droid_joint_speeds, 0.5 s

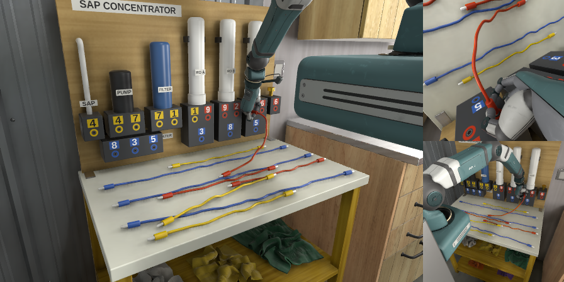R joints 16 72 58 28 -124, 740 -239 150, 44 -65 -62, -1 69 -72, 1, tips 20 35 106, 24 57 107, 6 46 63. Torso joints 877. Camera -136 478 404, 82 -48 -32, -51 -86 1

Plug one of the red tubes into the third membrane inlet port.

[0.02, -0.16, 0.37, -0.21, -0.01, 0.93, 0.001, -0.022, 0.007, -0.001, 0.022, 0.009, 0.000, -0.001, 0.002, 0.000]
